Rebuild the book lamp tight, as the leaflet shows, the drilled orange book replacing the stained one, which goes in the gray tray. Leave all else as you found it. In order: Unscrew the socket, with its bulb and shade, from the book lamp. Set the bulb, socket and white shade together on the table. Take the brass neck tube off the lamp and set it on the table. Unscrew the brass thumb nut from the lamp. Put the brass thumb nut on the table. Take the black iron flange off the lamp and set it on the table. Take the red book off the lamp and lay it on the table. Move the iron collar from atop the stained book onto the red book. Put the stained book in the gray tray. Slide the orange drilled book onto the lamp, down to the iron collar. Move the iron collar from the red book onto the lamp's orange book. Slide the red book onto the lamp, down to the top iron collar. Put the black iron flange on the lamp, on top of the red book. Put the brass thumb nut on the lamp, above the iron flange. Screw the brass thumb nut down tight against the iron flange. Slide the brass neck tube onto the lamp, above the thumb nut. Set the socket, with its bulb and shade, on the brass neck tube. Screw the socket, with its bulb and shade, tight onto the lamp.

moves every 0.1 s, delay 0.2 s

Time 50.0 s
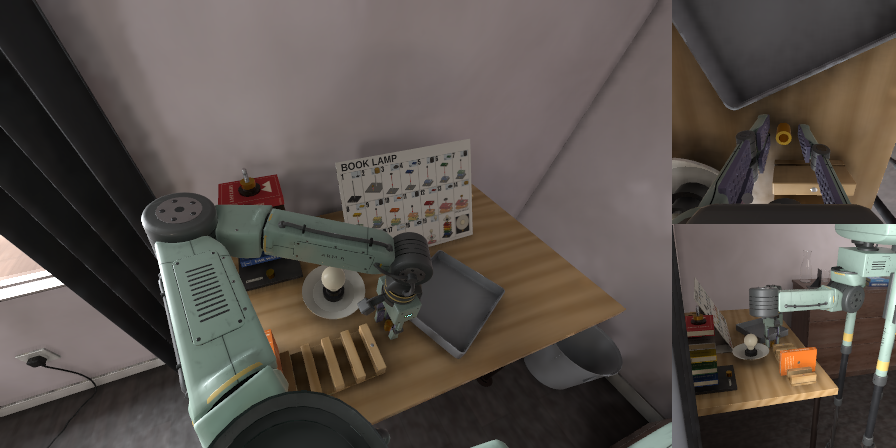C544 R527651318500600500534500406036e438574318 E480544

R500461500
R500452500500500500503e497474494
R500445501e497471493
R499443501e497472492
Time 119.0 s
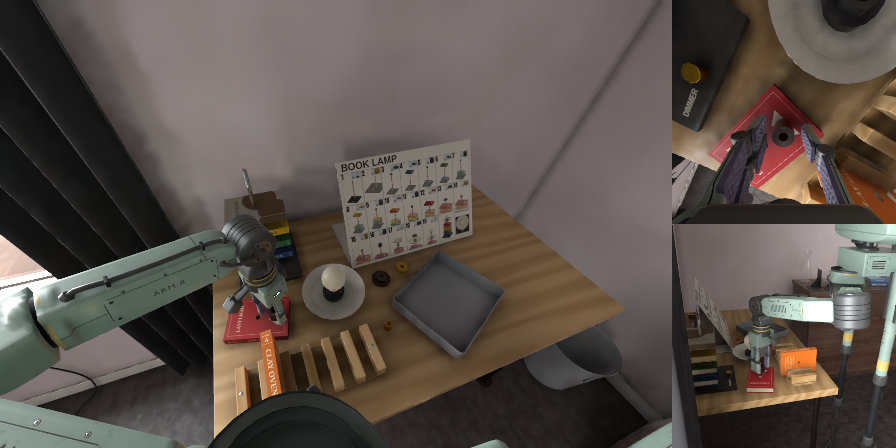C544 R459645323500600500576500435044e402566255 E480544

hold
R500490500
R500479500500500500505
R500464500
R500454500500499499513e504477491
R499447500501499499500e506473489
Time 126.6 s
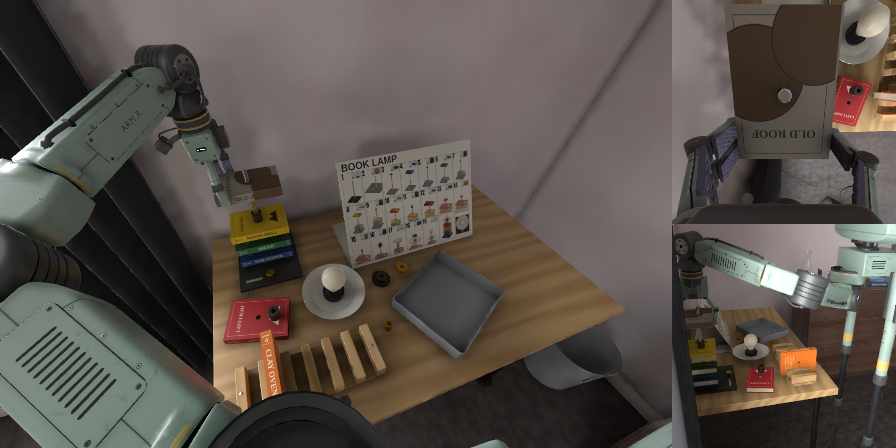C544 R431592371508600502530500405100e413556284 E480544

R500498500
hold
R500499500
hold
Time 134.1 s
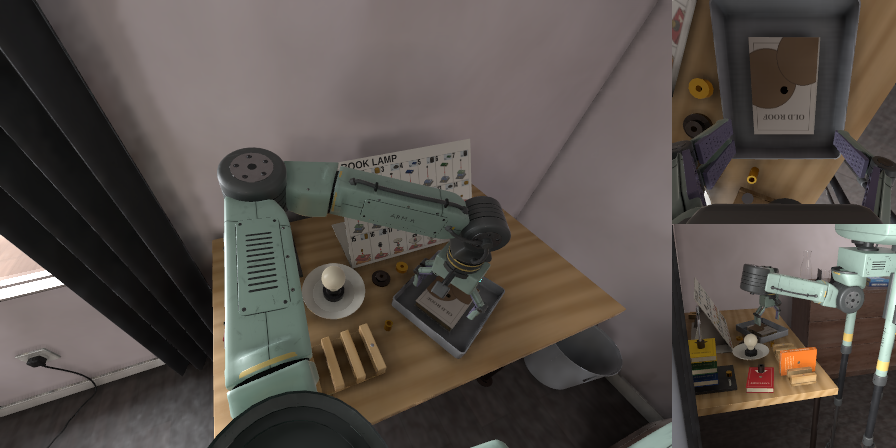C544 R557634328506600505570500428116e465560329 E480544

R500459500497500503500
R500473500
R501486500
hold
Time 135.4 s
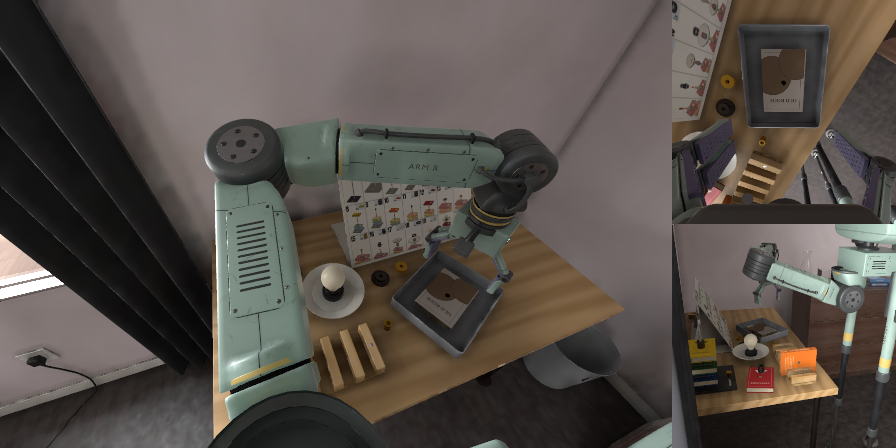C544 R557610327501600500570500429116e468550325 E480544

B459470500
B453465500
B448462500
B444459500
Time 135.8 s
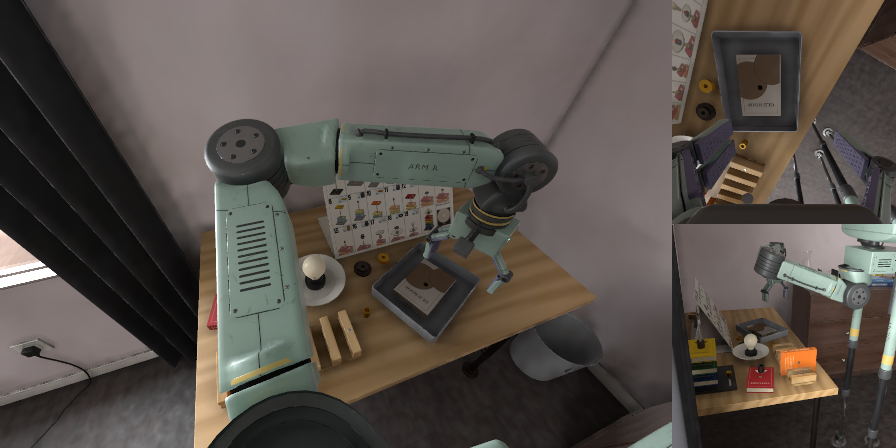C544 R557610328501600500570500429116e467550326 E480544

B443458500
B444459499
B447461499
B450463500
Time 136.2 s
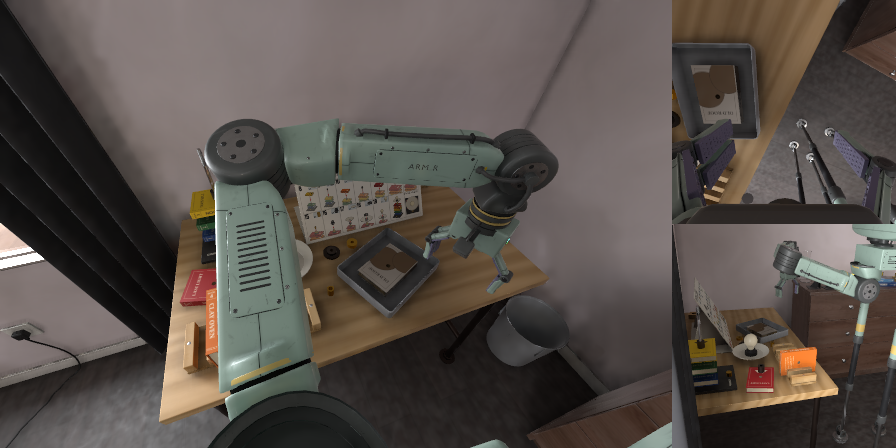C544 R557610328500600501570500429116e467550326 E480544

B454466500
B460471500
B467477500
R499500501499500500500 B476483500
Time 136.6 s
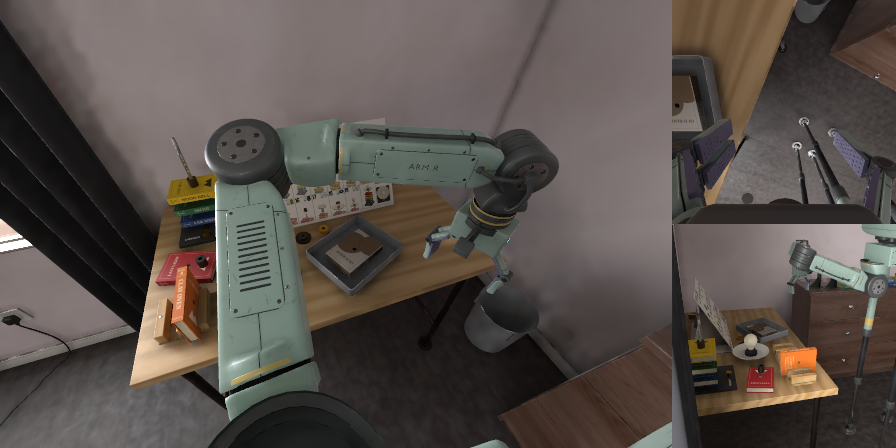C544 R557610328500600501570500429116e468550325 E480544

B484488500
hold
hold
hold
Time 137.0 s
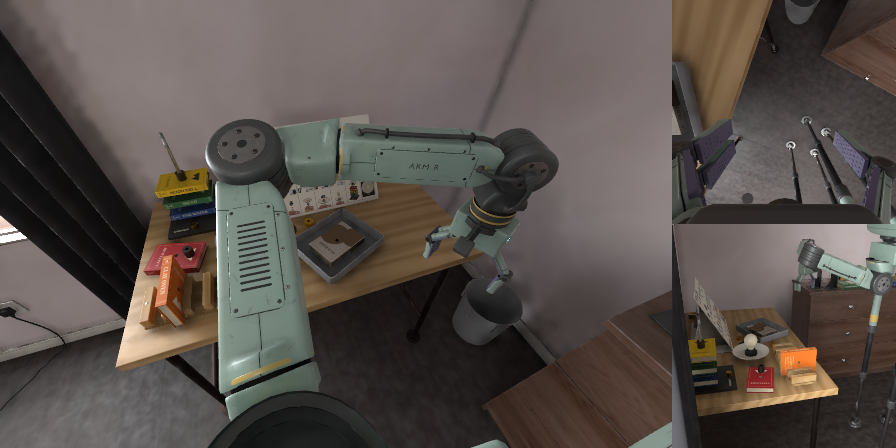C544 R557610328500600500570500428116e467550327 E480544

hold
hold
R491500500500498500500
R480500501500496500495
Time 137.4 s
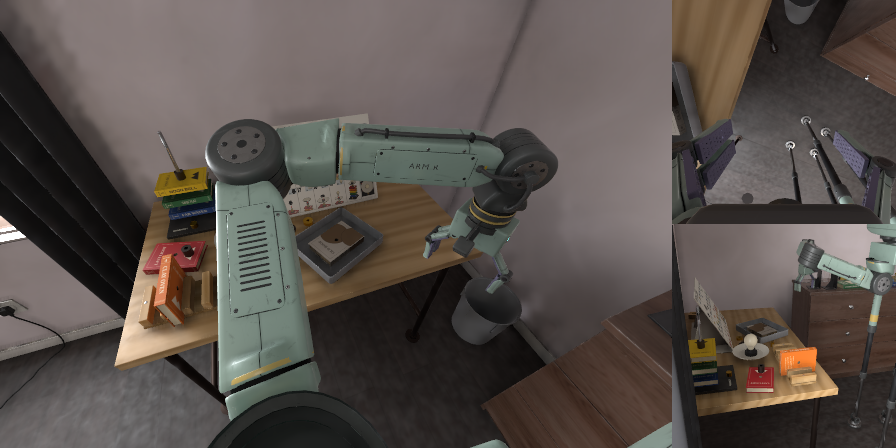C544 R557610328500600500570500429116e467550326 E480544

R466500503500493500500
R455500503500491500492e456500482
R447500503500490500500e450500476
R444500503500489500496e450502472
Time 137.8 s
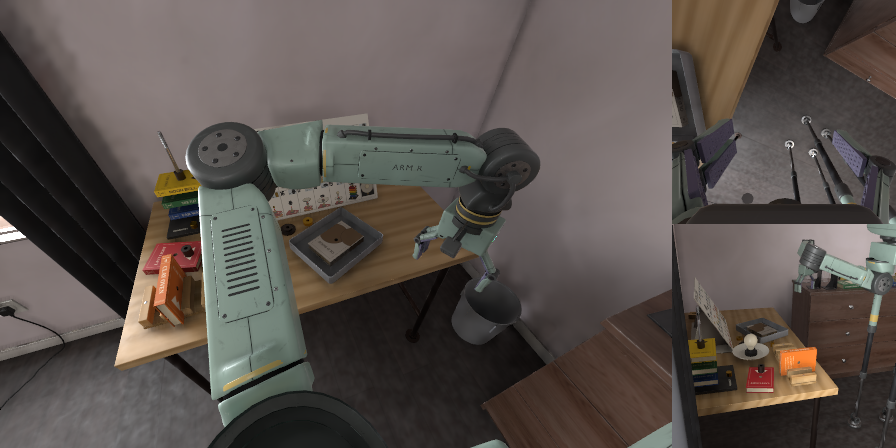C544 R550610328500600500574500433111e459551324 E480544

R444500504500489500500e452504469
R444500504499489501495e454504466
R445500504499489501500e457505464
R446500504500489501496e460506462
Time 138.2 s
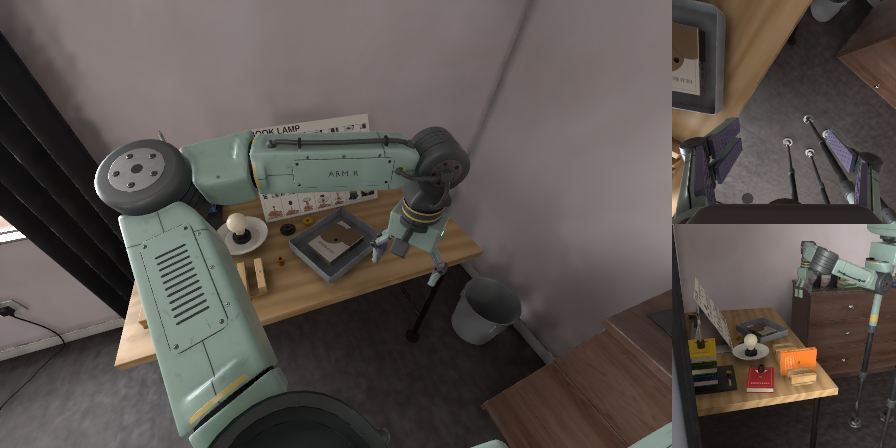C544 R527610329501600500583499445103e438552312 E480544

R444500504500488501500e462507459
R446500503500489501495e467507459
R445500504500489501500e470508458
R445500504500489501495e473508457
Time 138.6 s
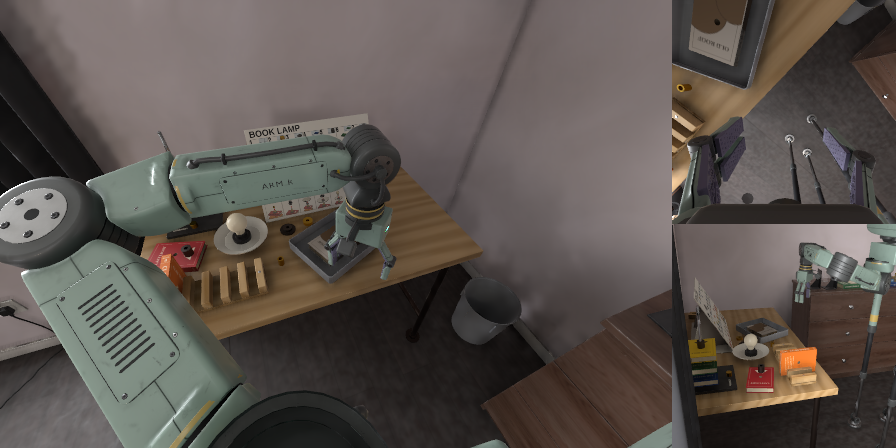C544 R505610331501600500591499459097e421554296 E480544

R444500504500489500500e478508458
R445500503499489501496e481507460
R446500503500489501500e485506462
R445500503500489501496e488506464
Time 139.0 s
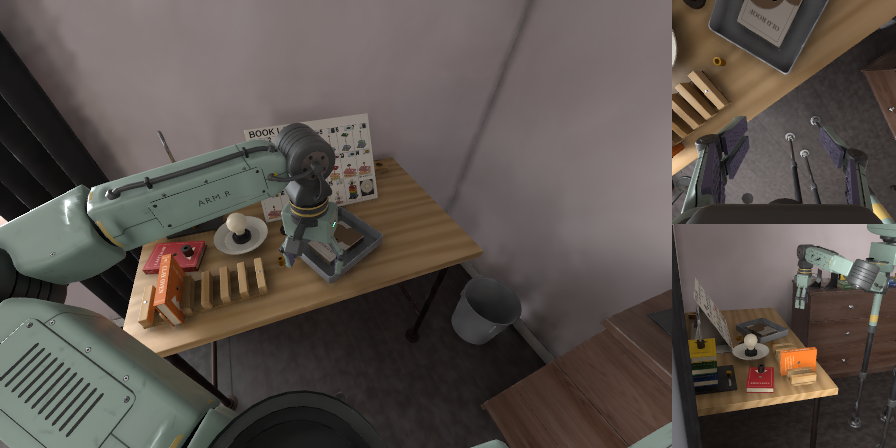C544 R482610332501600500596499474089e409558278 E480544

R445500504500489501500e489506465
R446500503500489501495e493505471
R446501503500489501500e494506473
R445501503500489500495e496504476
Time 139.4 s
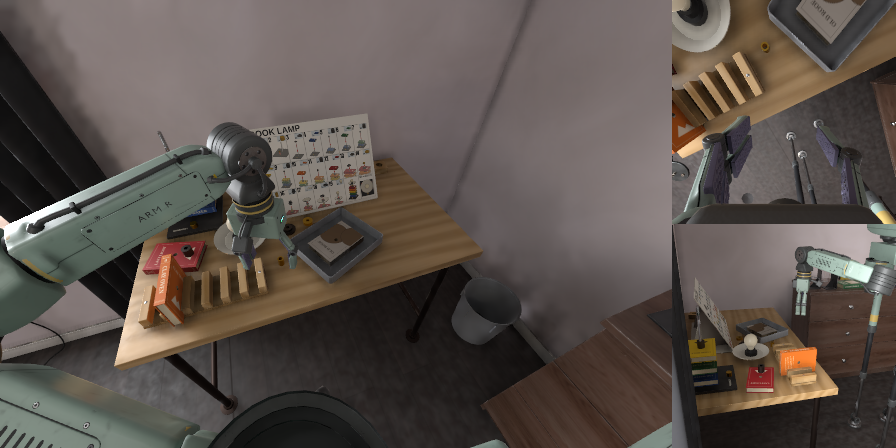C544 R459610333501600500599499489082e404561262 E480544

R446500504500489500500
R446499504500489501496
R446500504500489501500
R445501504500489501496e500499490
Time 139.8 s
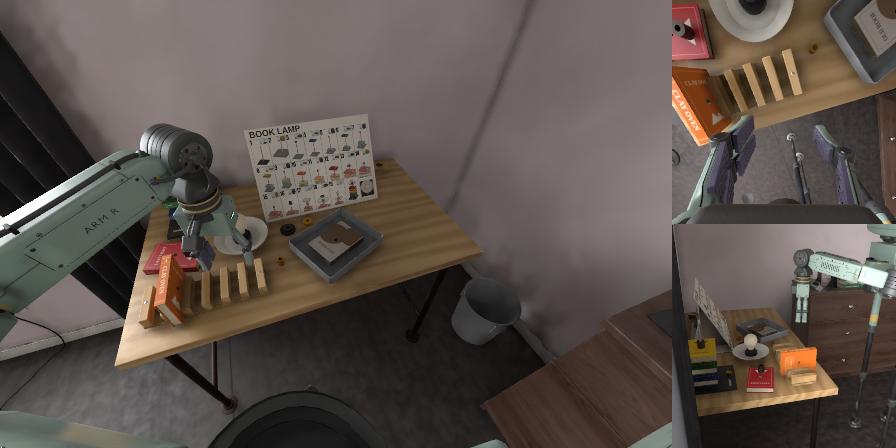C544 R436610334501600500600499505074e402564252 E480544

R445501504500489501500
R446500503500489501495
R448506503500489501500
R454512503500490501497e499505501
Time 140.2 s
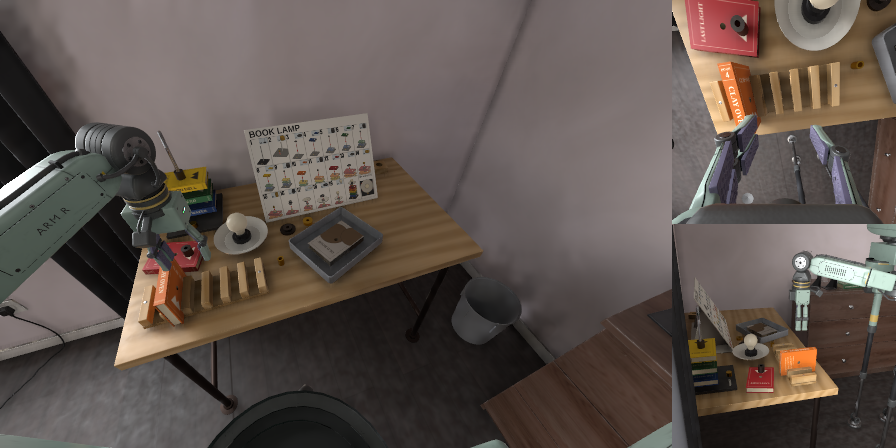C544 R411610336501600500597499523066e401565247 E480544

R471518503500494501500e499506500
R488520502
R499514501
R501506501
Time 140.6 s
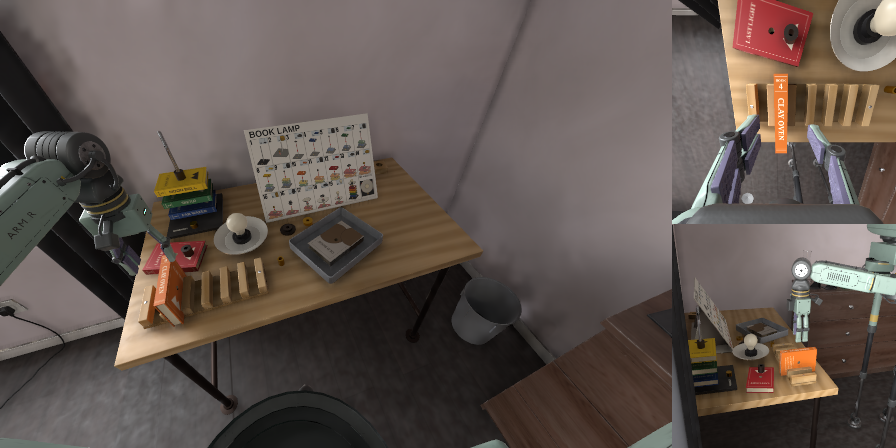C544 R395616336501600499594500534060e401568248 E480544

hold
hold
hold
hold
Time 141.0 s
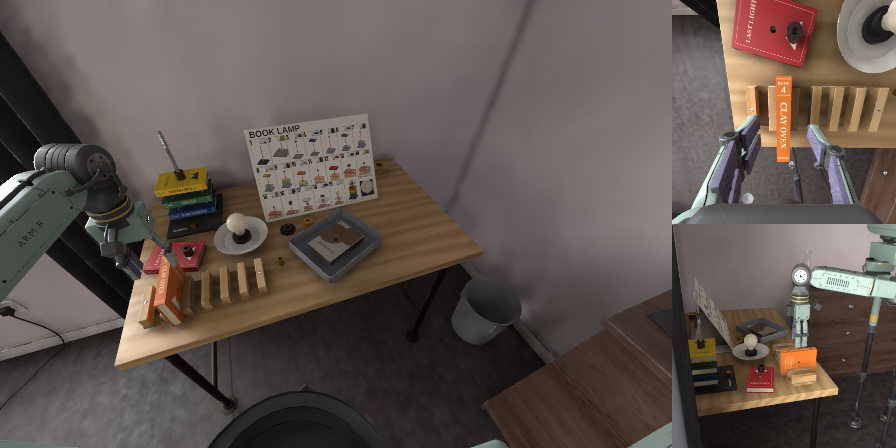C544 R395618337500600500594500534060e401569248 E480544

hold
R499500501
hold
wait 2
R501508497500500500489
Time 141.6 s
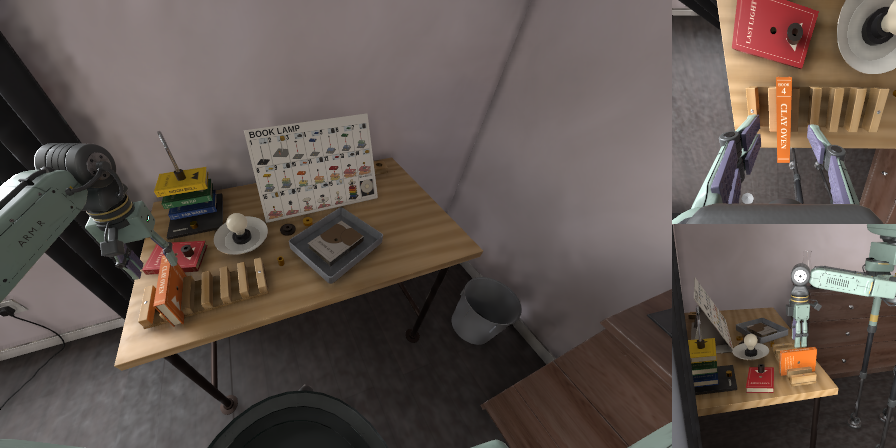C544 R395618337500600500594500534060e401569248 E480544

R501517495501500500477
R501525495
R501528497500500500480
R501524499e499510500
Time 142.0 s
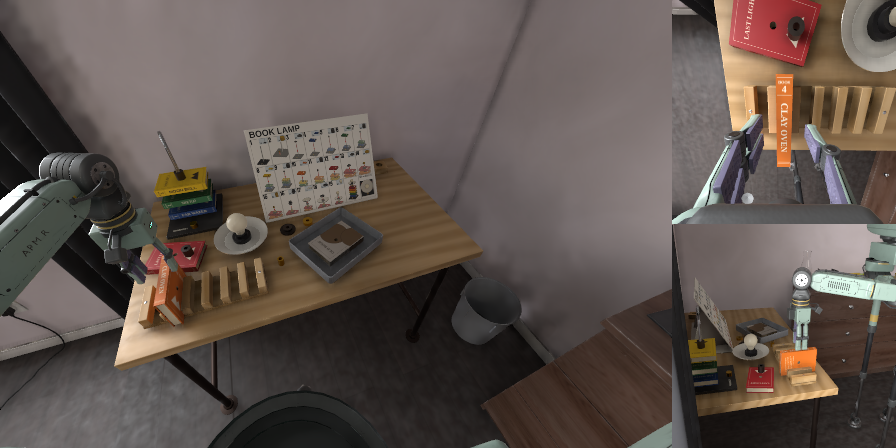C544 R395623336500600500594500534049e400571246 E480544

R500516500e500504498
R500508500
hold
hold
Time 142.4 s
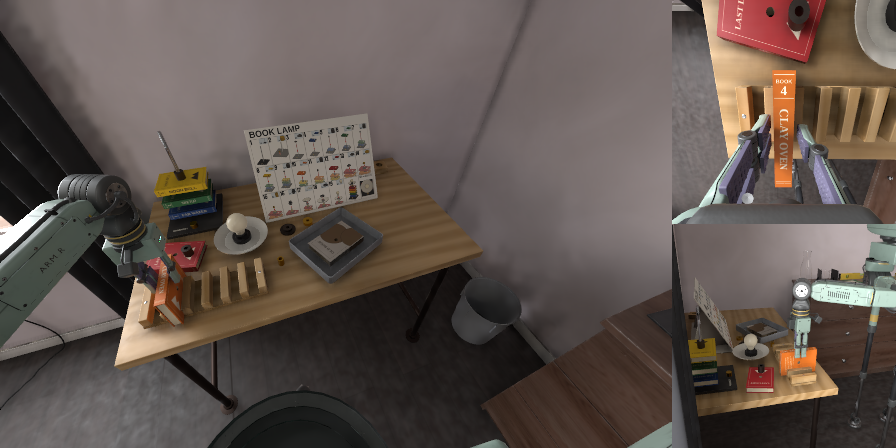C544 R395631335500600500594500534033e400575245 E480544

R500500500500500500478
hold
hold
hold
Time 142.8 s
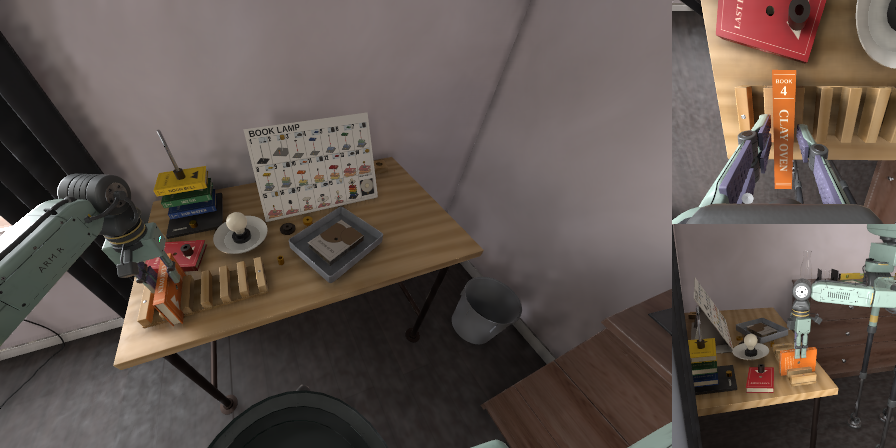C544 R395631335500600500594500534031e400575245 E480544

hold
hold
hold
hold
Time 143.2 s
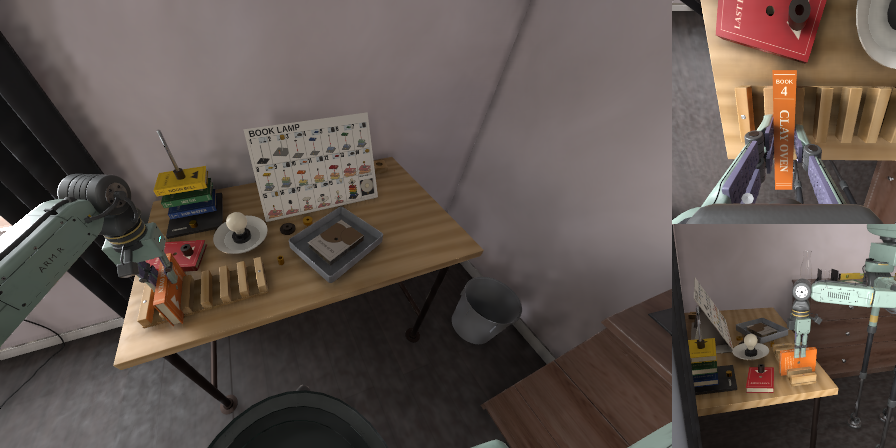C544 R395631335500600500594500534022e400575245 E480544

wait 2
R500491500
R500480500
R500469500
R500463501500498499500
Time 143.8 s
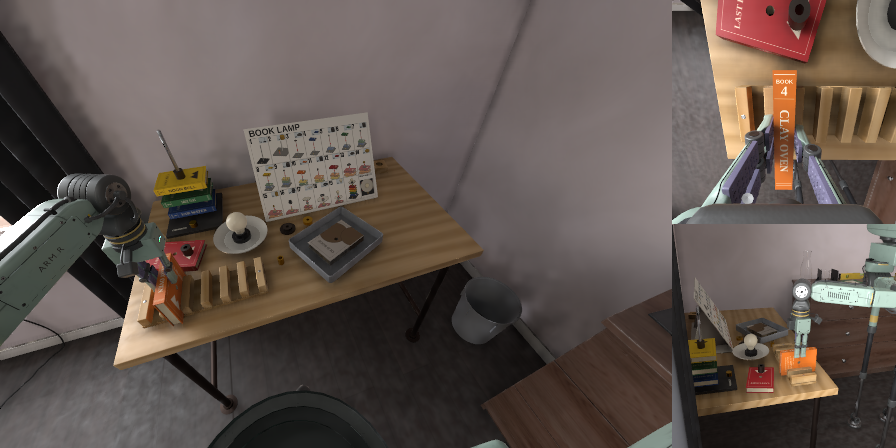C544 R395630335500600500594500534022e400574245 E480544

R499459505501493498500e502481506
R498456510502488496500e503478510
R497452515503482494500e504478513
R496451520505477491500e505481515
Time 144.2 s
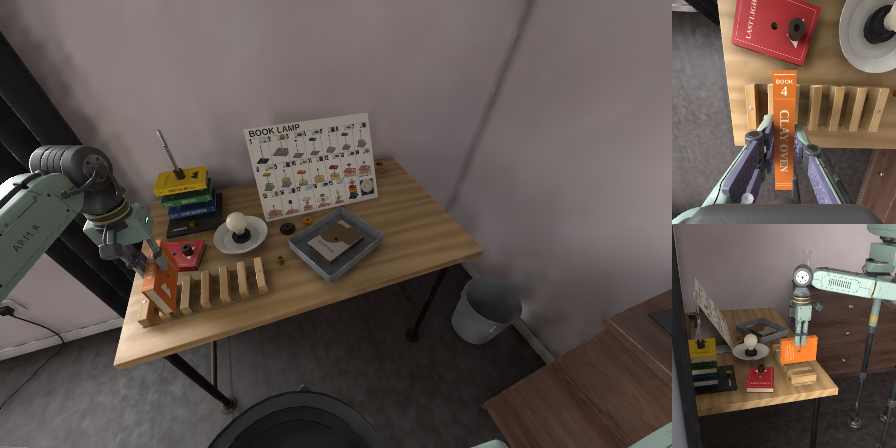C544 R395616336501600501593499537022e401569246 E480544

R495452528509475489500
R494455534512474487500
R493463540515475485500
R491466545519475485500e500503513
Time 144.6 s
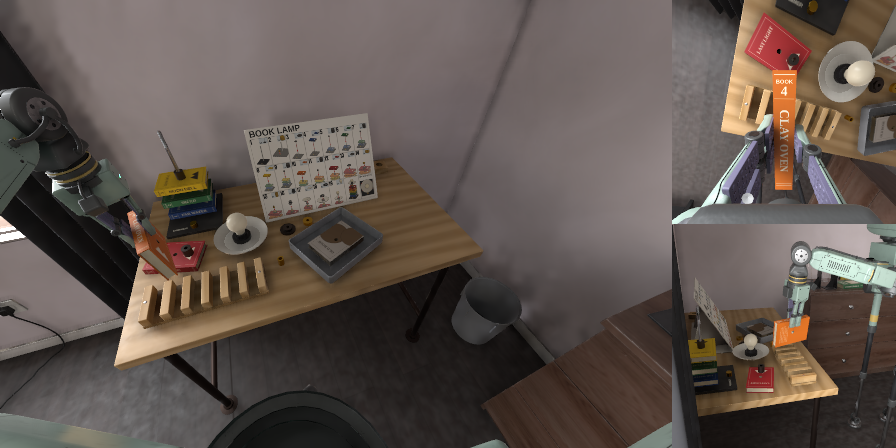C544 R393594346514598513573482566022e403561255 E480544

R490469547521475486500e500505505
R490467548523475488500e499507501
R489468548525475490500e497511498
R488469548526475492500e497513493
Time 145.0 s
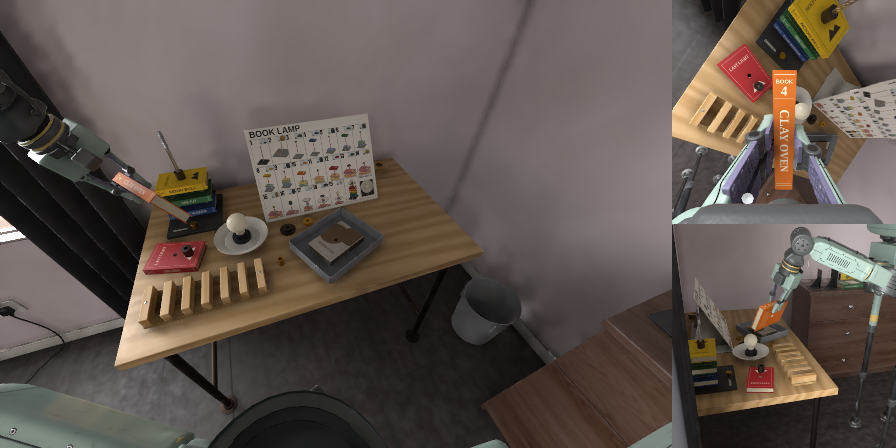C544 R390582362523589540544454577022e403562259 E480544

R487475548528475494500e495517493
R486482547529476496500e495521492
R485491547531476498500
R485499544531478501500
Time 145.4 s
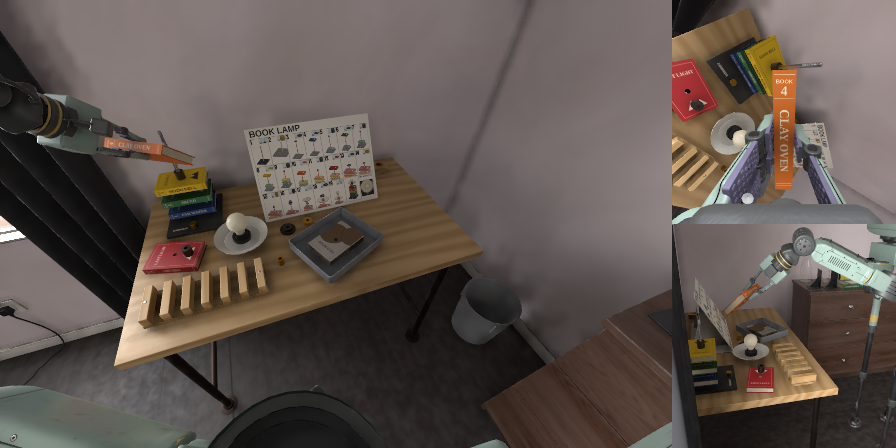C544 R385570382512566574511425565022e402566258 E480544

R489503538527482503500e499521499
R493504530522487504500e500517506
R495504525520489504500
R495508523518491504500
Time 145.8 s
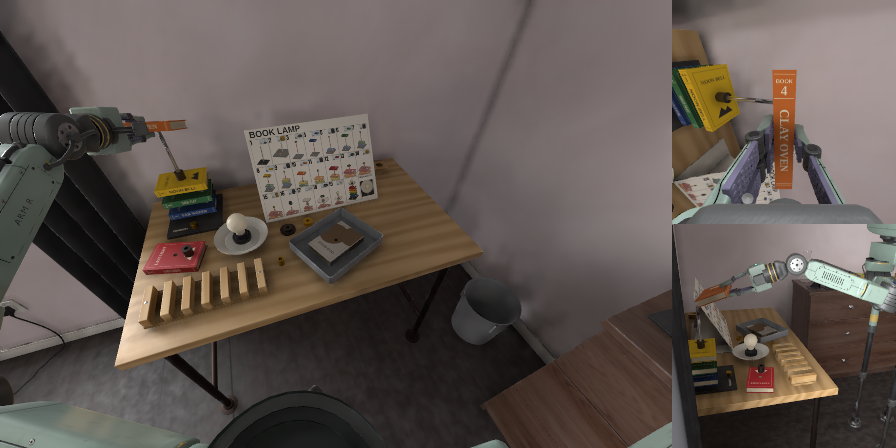C544 R378568401483528594495404528022e401576258 E480544

R496515520515492504500
R497518514511495504500
R499518508507497503500
R499512503504499502500
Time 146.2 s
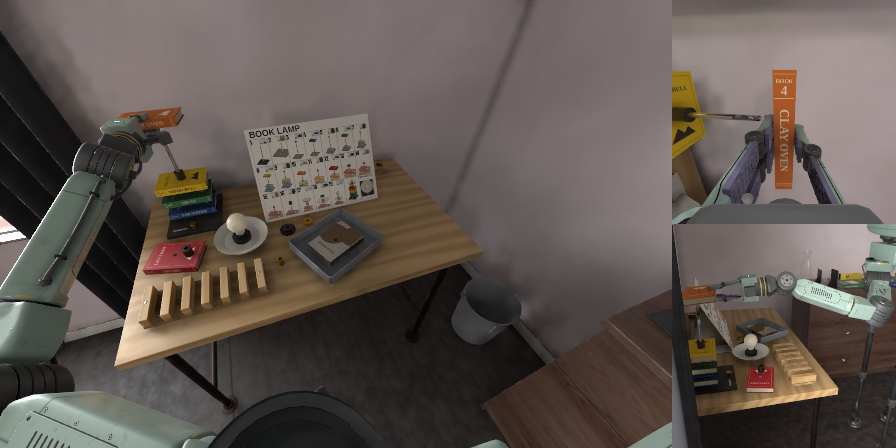C544 R375572410472508596497400507022e403593265 E480544

hold
hold
R501499500
hold
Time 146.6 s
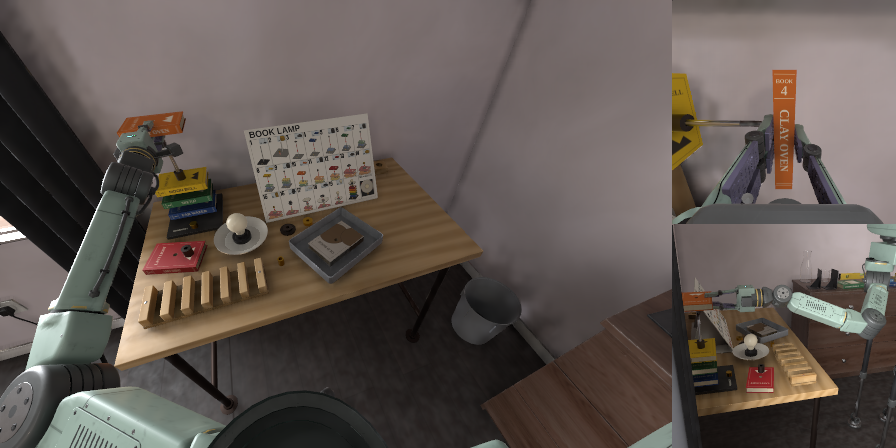C544 R375577412469500595499400500022e406604268 E480544

R501500501501500501500
R503501501
R503502501
R501504500501500500500
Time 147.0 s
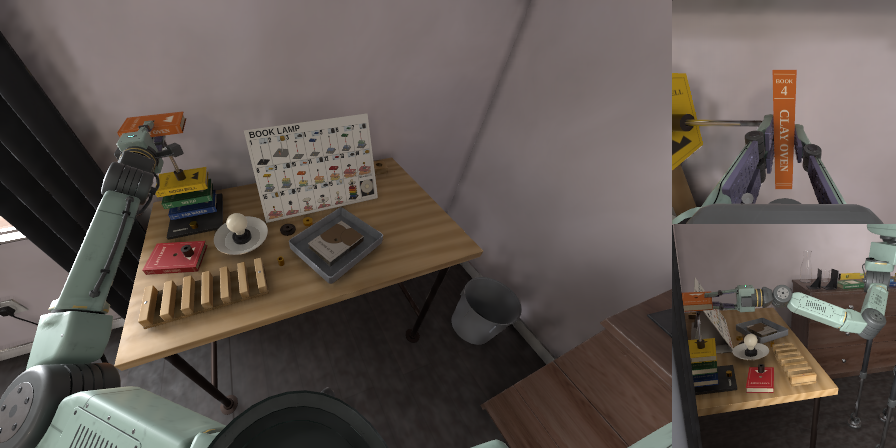C544 R375577412469500595500400500022e406605269 E480544

R500505500
R500506500
R500505500
R500506499
